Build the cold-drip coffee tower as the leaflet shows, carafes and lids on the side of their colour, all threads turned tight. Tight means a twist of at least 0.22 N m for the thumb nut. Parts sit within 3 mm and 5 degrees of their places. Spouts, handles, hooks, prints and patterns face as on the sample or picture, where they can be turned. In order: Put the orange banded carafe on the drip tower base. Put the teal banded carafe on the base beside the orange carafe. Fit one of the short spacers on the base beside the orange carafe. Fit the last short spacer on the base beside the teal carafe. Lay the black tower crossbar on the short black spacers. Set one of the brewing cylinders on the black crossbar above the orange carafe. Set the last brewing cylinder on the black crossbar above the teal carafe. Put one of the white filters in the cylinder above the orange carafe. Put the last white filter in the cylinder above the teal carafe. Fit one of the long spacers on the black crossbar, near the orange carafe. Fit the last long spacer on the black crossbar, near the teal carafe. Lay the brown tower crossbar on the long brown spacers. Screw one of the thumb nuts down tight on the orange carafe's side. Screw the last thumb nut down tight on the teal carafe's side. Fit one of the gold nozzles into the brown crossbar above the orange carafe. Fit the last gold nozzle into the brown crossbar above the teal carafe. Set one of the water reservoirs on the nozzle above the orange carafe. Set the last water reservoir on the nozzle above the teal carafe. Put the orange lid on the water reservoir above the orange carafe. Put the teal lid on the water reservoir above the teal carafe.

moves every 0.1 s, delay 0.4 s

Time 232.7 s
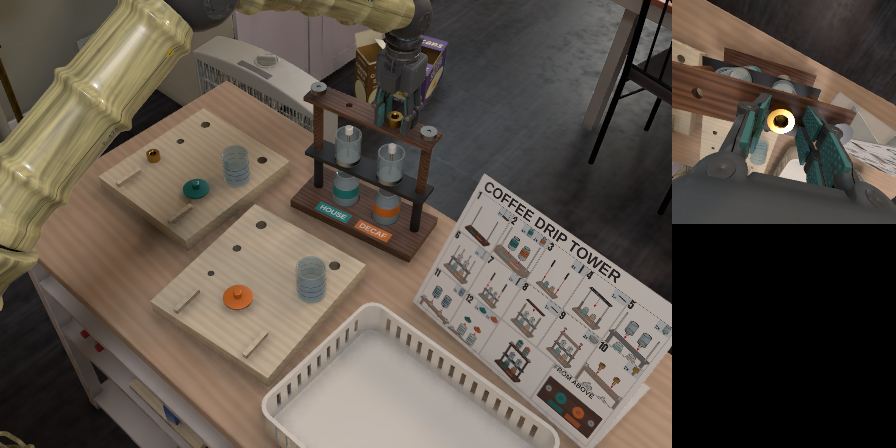C548 R533730529499600499585500447044e460616453

R499498501
R499494501
R498485500
R496477498
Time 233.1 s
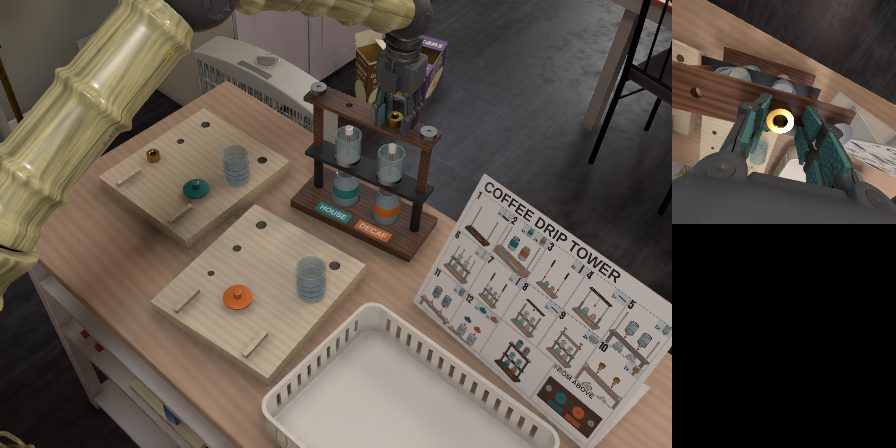C548 R533730529500600499585500447044e460616453

R483477492
R469483486500500500507
R455497484500499500500
R447511487
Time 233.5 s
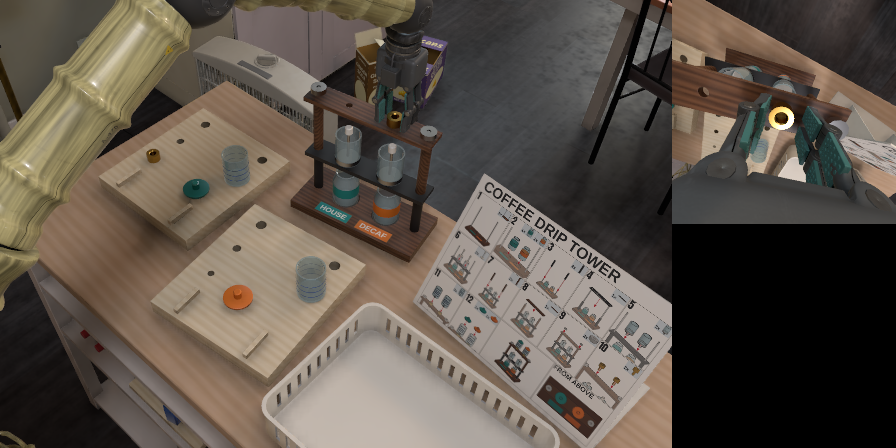C548 R533726530500600499585500447044e459614453

R443521497499499500500
R443525508499498500500
R443526515
R444526518500498501500
